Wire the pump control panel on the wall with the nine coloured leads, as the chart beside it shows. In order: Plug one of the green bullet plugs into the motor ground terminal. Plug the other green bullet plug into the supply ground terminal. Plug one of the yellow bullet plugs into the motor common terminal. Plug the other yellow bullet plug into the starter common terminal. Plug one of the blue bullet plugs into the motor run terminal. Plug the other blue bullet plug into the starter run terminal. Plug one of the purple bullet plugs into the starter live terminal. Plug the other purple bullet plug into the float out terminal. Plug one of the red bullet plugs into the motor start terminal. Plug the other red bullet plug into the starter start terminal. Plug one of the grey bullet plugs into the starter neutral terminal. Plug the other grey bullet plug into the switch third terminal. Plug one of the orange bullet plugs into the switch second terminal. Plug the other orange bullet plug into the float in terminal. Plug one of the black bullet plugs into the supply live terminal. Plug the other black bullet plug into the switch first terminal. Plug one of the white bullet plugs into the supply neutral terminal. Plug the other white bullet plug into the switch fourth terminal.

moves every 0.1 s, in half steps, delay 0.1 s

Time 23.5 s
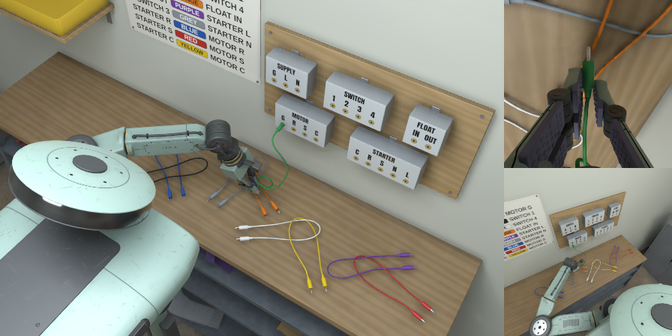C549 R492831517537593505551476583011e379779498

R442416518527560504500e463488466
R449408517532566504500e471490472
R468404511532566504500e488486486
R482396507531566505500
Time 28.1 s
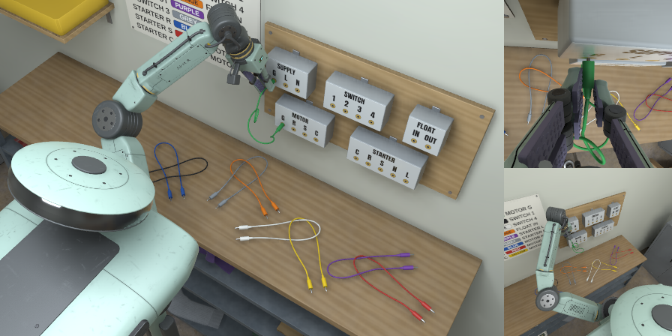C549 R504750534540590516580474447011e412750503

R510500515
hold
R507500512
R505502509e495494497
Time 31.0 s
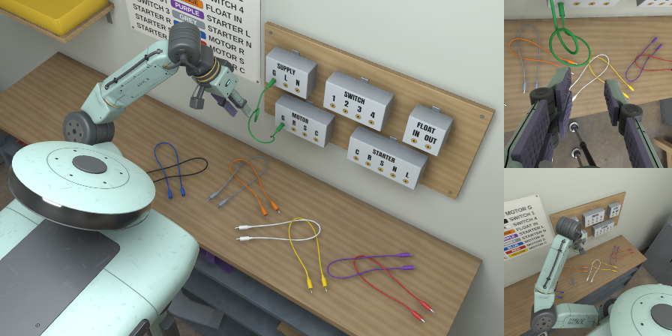C549 R487740497544589511566477428042e395749495

R512540409518564521500e536504522
R525556421519566523500e549506527
R535572436516566523500e561514535
R545584444515566521500e570522540
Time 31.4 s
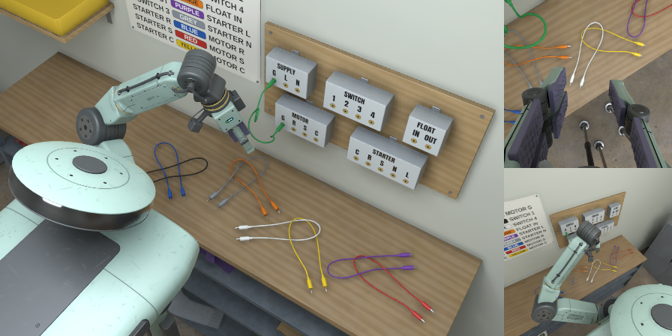C549 R491752479533594506527497404043e405751501

R547586450514564520500e573524538
R548588449513568518500e581526534
R553588451510568518500
R558588457507564515500
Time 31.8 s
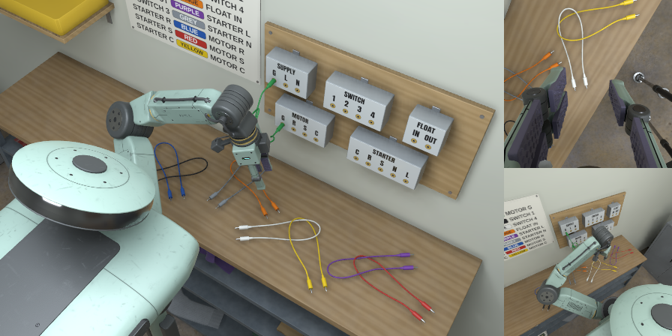C549 R502771469521598502477507403043e422756509

R565592456505566512500
R570594456502566509500e592542516
R575594458501566507500e575522505
R573594459502566506500e577526501
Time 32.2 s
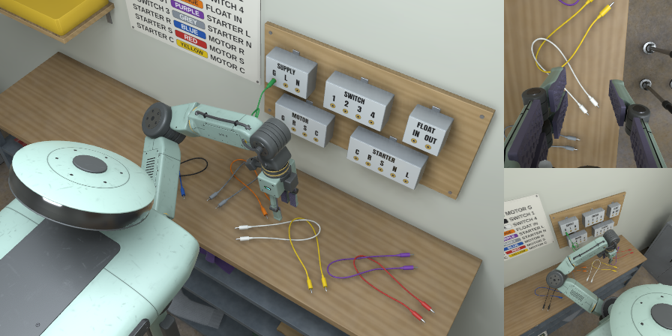C549 R517791460512599496433505426043e442764512

R574596461501566504500e589548501
R574596461497564503500e591560497
R573594462495562504500
R567592467496556501500
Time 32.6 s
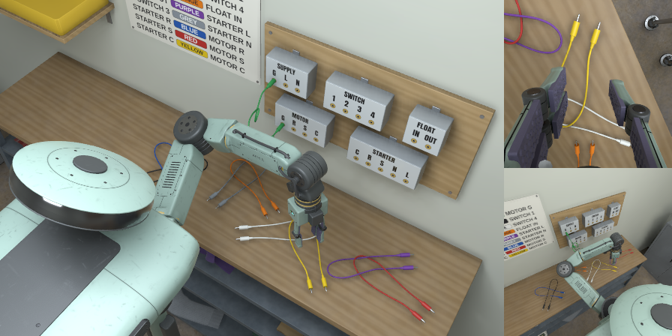C549 R533812451504599491406501466043e462775511

R556590479496544501500
R540578492497528500500e533548493
R524558501499514498500e510528499
R511534507
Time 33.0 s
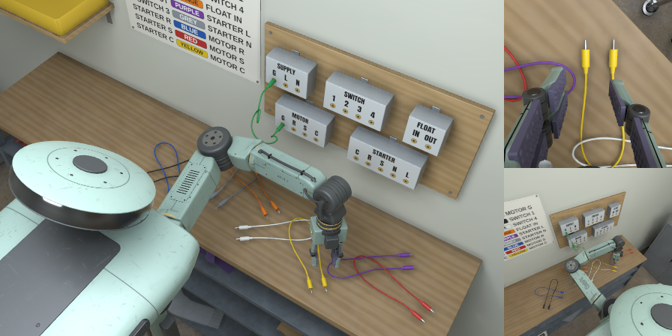C549 R542829448500599488400499490043e471786509

R504516507
hold
hold
hold
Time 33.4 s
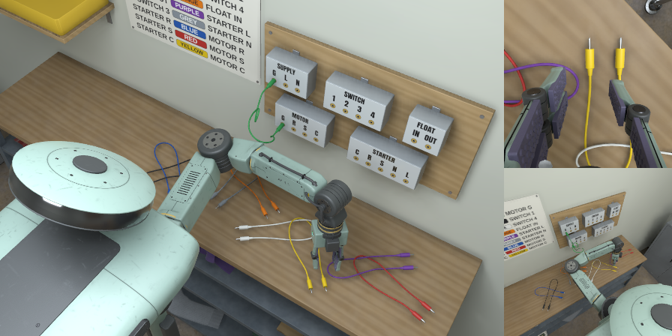C549 R542831448501599488401500490043e471787510

hold
R500508494500500500477
R501518486
R501532473500498500500
R500542469
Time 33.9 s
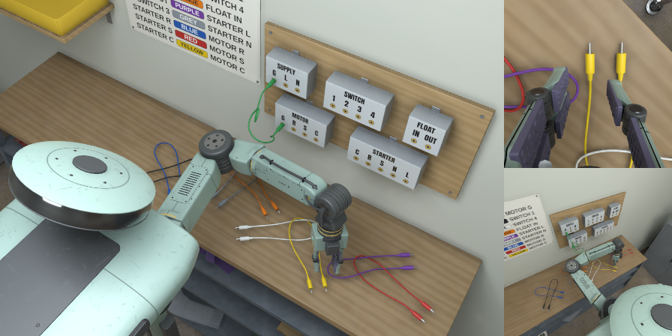C549 R542835445501599488401500489031e472789509

R500546472500498500500
R499544480
R499534490
R500526500e495510504
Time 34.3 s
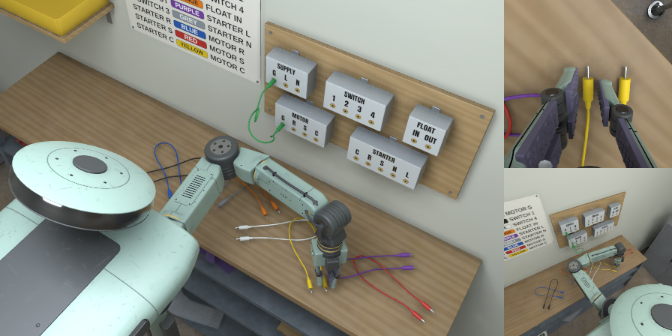C549 R542844441501599488401499488020e475794508

R499516511e490502506
R498508520
R498502523
R498500523
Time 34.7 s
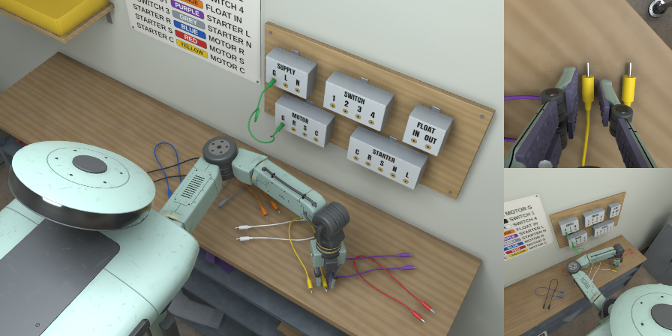C549 R542846444501599488401500488020e472794509

R497502515
R498502510
hold
hold
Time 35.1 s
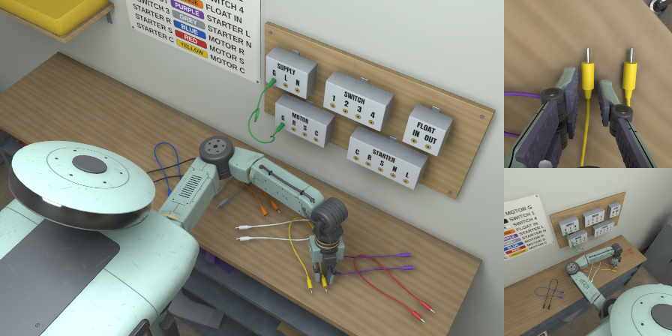C549 R541846447501599488401500488020e470795510

hold
R500502500500498500480
hold
R500502500500500500500
R500502500
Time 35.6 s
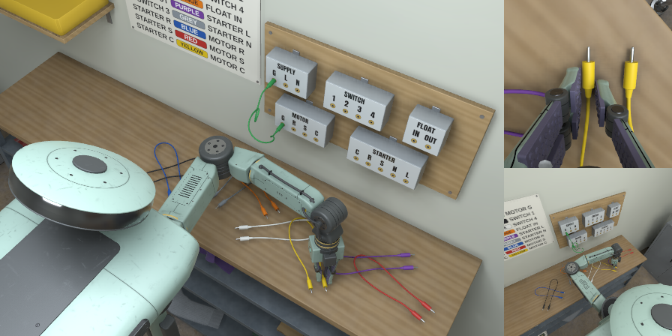C549 R542846447502599488401500488012e470795510

hold
hold
hold
hold
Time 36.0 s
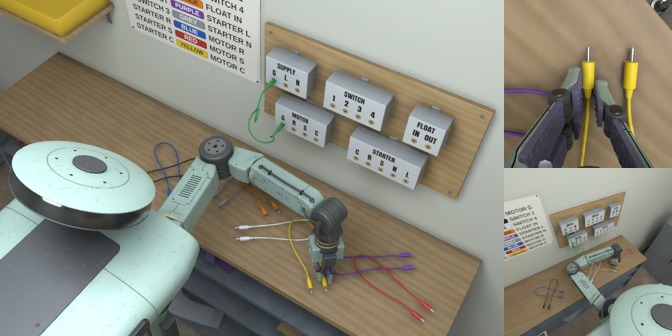C549 R542846447502599488401500488011e470795510

R500490500
R500478503500498500500
R504458507500492500500
R510438515501482502500e505460496
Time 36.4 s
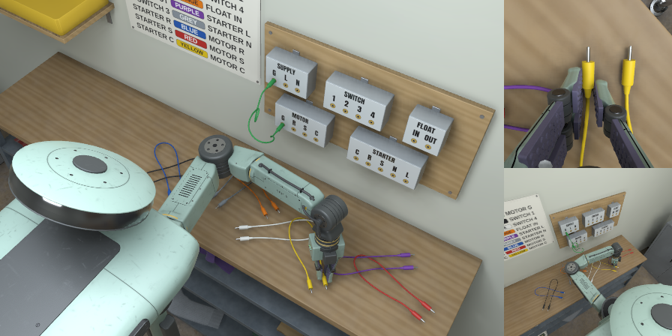C549 R542841447502599488401500485011e470793510

R522426523503464503500e508446494
R531420531504446505500e509438489
R534420537507436505500
R533422540505432503500
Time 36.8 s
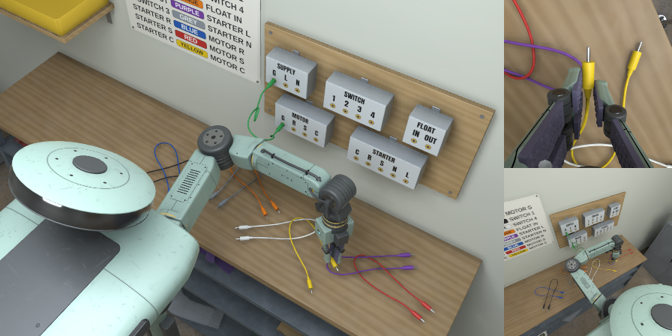C549 R548825454503600492413498451011e472780508

R527424538506430500500
R513432534506430500500e495442488
R503434531506428500500e485438489
R496436529504428499500e481442490
